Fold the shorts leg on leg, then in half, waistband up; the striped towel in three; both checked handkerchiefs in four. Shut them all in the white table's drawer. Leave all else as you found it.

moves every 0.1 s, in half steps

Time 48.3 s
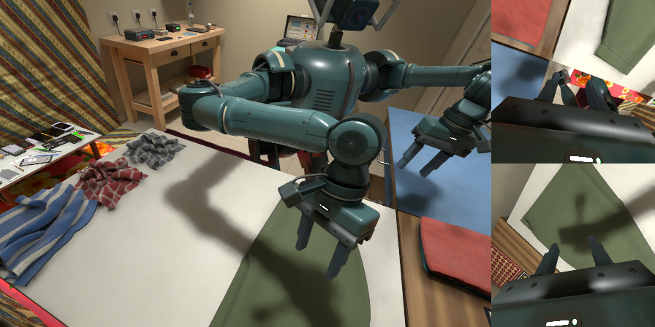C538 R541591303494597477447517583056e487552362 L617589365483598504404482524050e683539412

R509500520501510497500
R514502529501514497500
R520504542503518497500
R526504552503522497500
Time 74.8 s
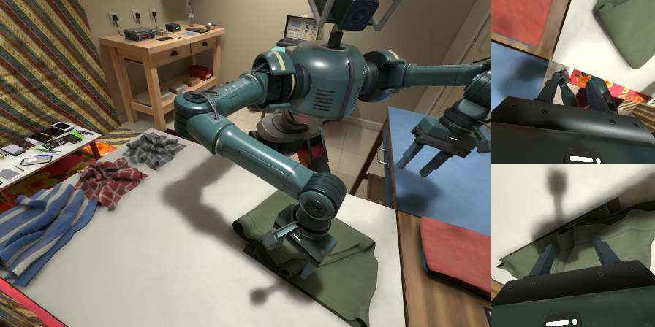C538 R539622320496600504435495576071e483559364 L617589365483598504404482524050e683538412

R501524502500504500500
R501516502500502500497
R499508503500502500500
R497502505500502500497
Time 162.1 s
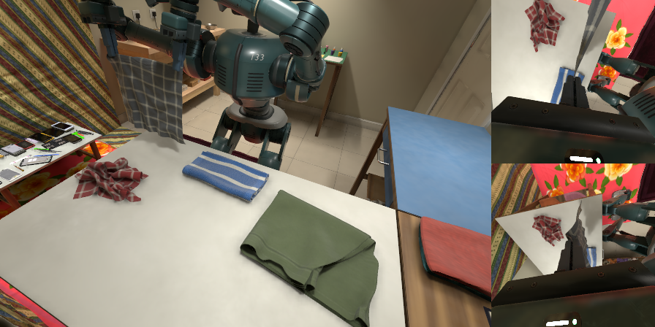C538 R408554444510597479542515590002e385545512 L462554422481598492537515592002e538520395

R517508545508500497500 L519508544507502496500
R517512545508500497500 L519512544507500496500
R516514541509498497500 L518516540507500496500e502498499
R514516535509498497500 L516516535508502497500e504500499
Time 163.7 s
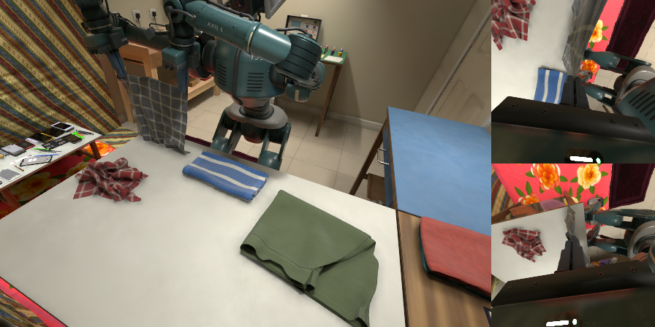C538 R409570446520598503538489592002e384548512 L463571424491598516541489591002e537532389

R486522471506498498500 L487522468505502496500
R486522471506498498500 L487522468507502496500
R487522468508500497500 L487522468507500496500
R485522469508500497500 L487522468508500497500
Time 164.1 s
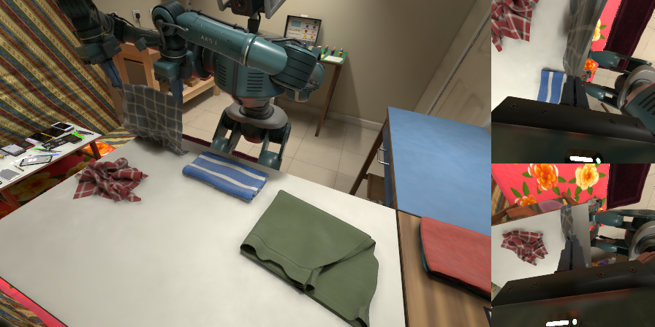C538 R407575441522597507537485592002e384547506 L460575418494598520541484590002e535537388

R486524471508498497500 L488524470506502498500
R488524470506498498500 L488524470506502498500e493516498
R488526472 L488526472e494510500
R487526473 L488526472
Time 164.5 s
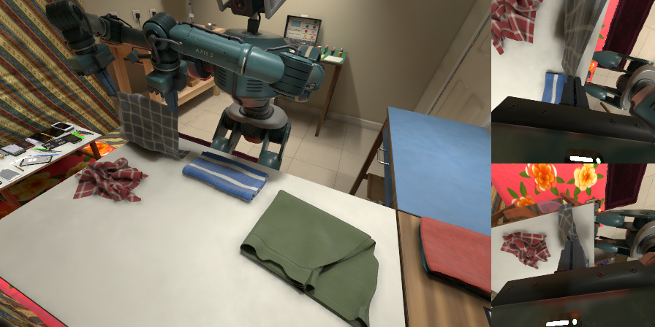C538 R404580434523597512536480591002e384547500 L457581411495597524542480589002e534541387

R487528473 L488528470
R488528470498500501500e501500483 L489530468
R488530470e501498485 L488530470498500501500
R487530473498500501500 L488530472
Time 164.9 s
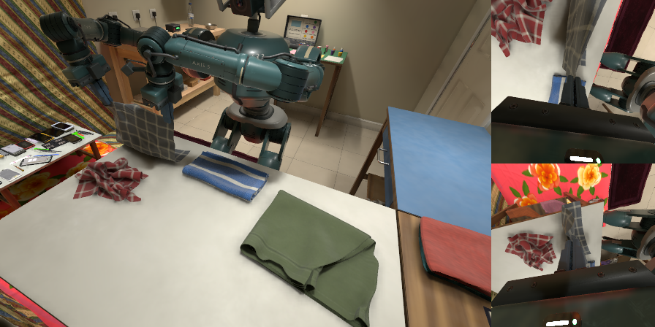C538 R401586429523597511536481591002e384547496 L455586406495597524542480589002e532544387

R487532475498500501500 L489532474496498501500
R490532478498500501500 L490532476
R492530482496500501500 L493530479
R493530485 L495530485498500501500
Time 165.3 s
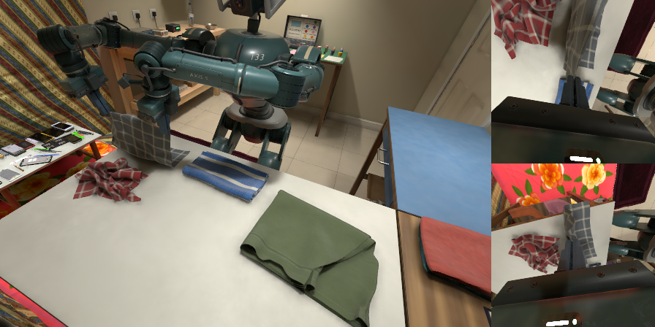C538 R399593424523597509536483592002e384549493 L453593401494597522541482589002e531548386

R494530489492502503500 L496530489492500503500
R495530491489502506500 L497530492489498504500
R496526495489502506500 L498526494487498504500
R499522496489502506500 L499522496489498504500
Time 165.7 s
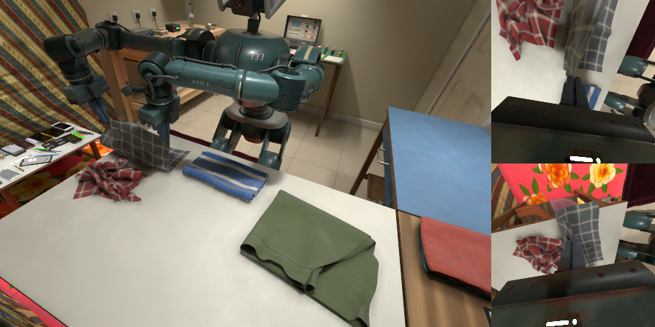C538 R398598422520598504538489592002e383551494 L452599399491598516541489591002e532550386

R499518498491502503500 L501518497492498503500
R500514500492502503500 L501516497494500502500
R500510500 L501510497496500501500
L500506500496500501500
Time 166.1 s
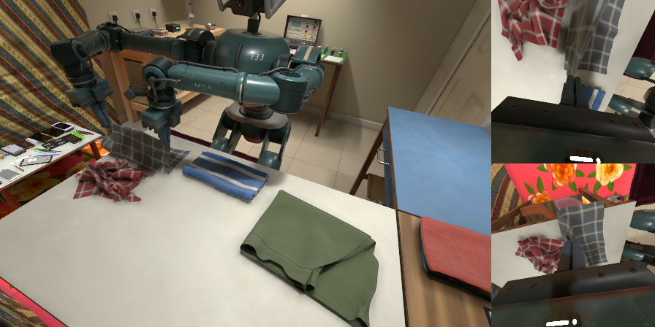C538 R398602422518598498539494592002e383553497 L452602399489599511541494591002e533551385

R498502501498500501500 Le503490501
hold
hold
hold
hold
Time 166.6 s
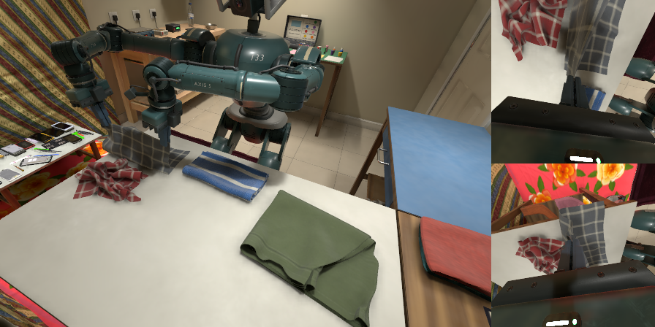C538 R398602422518598497539495592002e383553498 L452602399489599510541495591002e533550385

R501502502 L503504501
R501508504499500503500 L502508506498498501500
R501516510495500504500 L504514513494496502500
R503520516492502503500 L505520521492496503500
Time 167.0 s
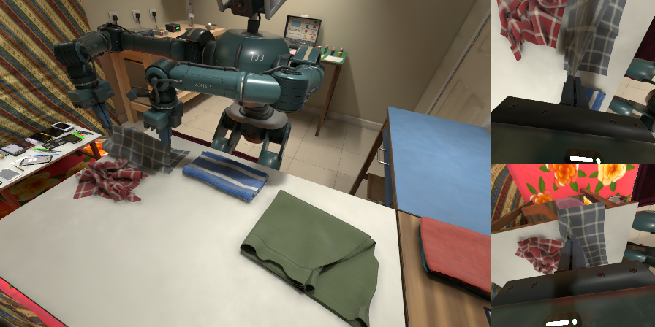C538 R399603423517599496539497592002e383554499 L452604400488599509539497592002e534550385

R505526521491502503500 L507526527491496503500
R508532523489500504500 L508532531489494504500
R508534525489500504500 L511534532489494504500
R508532525487500504500 L511534532489494504500
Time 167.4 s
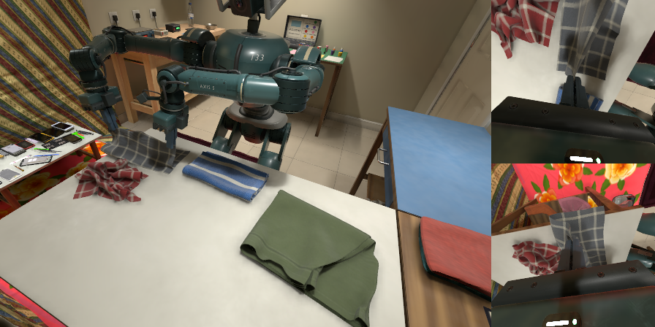C538 R400609427514598488540505592002e383557508 L454610406485599500536505593002e535550384

R508532525487502506500 L509532533487494504500
R508534525487502506500 L509534533486494503500
R508534525489500504500 L510534535487494504500
R509534527489500504500 L509534533489496504500
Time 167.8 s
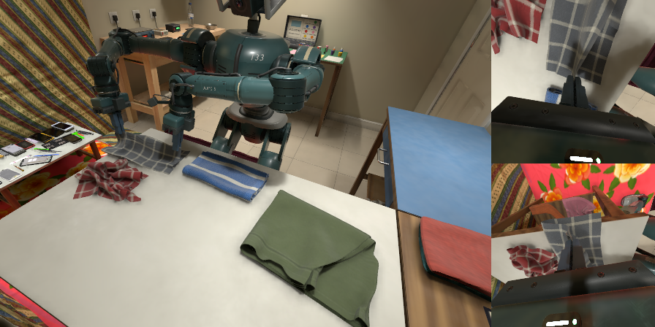C538 R402616432510598480540514591002e384560517 L456616412482598492532514594002e533551385

R511532526487502504500 L509534533487496504500
R510530524487502504500 L508534531487496504500
R510528522489500504500 L510530528489496504500
R506522519492500503500 L508524523492496503500
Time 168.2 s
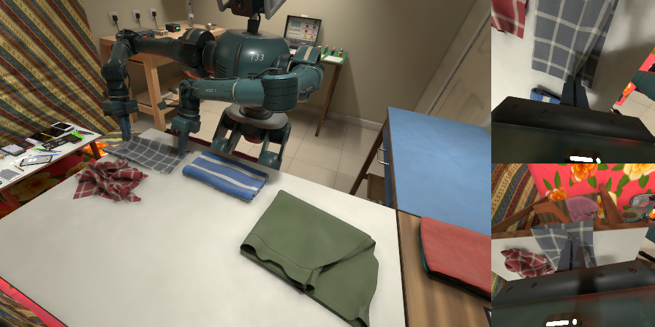C538 R403622437507596472540523589002e386562526 L458623419479596482529523593002e529552387

R504514513494500502500 L506516517494498500500e482494510
R503510508496500501500 L503510509496498501500e486494509
Le495496504
hold
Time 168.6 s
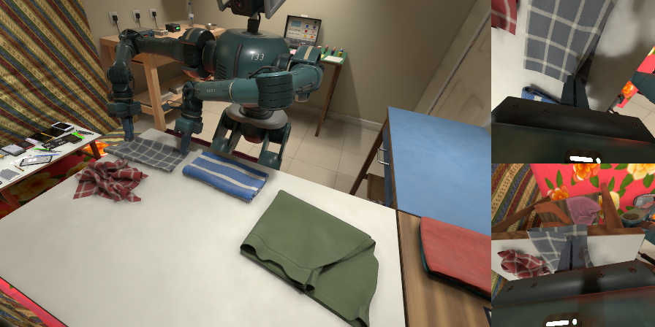C538 R404625439506595468540527588002e388563530 L459626422478595478527527593002e527551388

hold
hold
L500500500
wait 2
R500500500500500500506 L500500500500500500510
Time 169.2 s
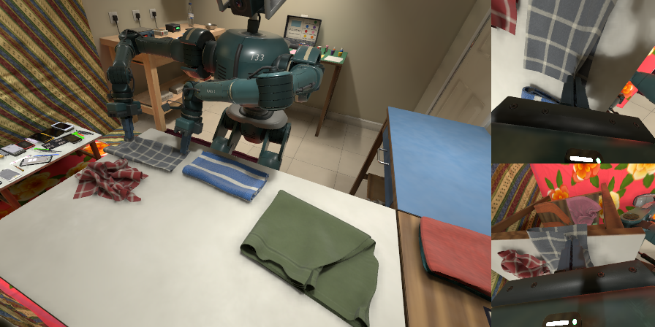C538 R404625439506595468540527588002e388563529 L459626422478595478527527593002e527551388

L500500500500500500505
R500500500502500499507 L500500500500500500504
L501500502502500499500
R502498499502500499507 L501498502502500499511
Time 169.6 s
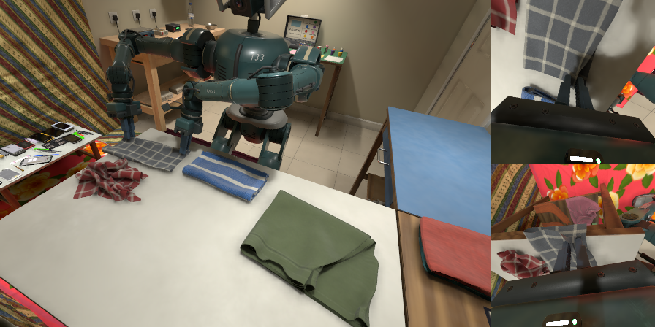C538 R404625439506595469540526588011e387563529 L459626422478595479527527593011e527551388

R503498501502500499500 L501498502502500499500
R501498502502500499507 L501498502502500499507
R501498502502500499500 L501498502504500499500
R501496502504498499503 L501496502504502499503
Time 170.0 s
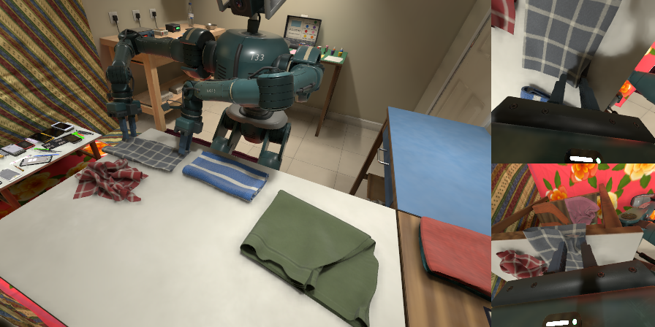C538 R405625439506595470540525588025e387563529 L459626423479596480527525593026e527551388

R501492502506496498500 L503492503504502499500
R501486504506492500503 L504488505506502498503
R504480507508490499500 L504482507508500497500
R504476507508490499503 L503478508508500497503
